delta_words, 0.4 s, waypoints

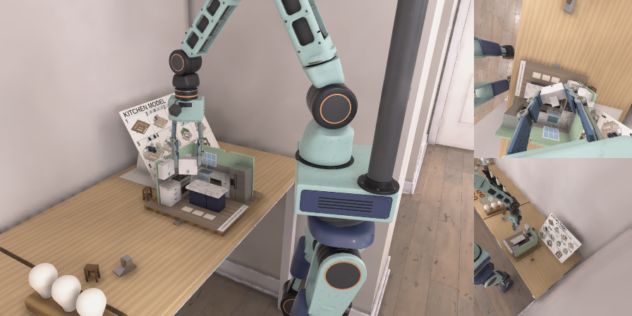R -140 462 1018, -2 100 -3, -100 -2 -1, 53. Base. Camera 662, 1 41 91, 100 -1 0

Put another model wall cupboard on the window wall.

R right 87 down 1 away 97 cw 29 tipright 1 close 10 B500500500
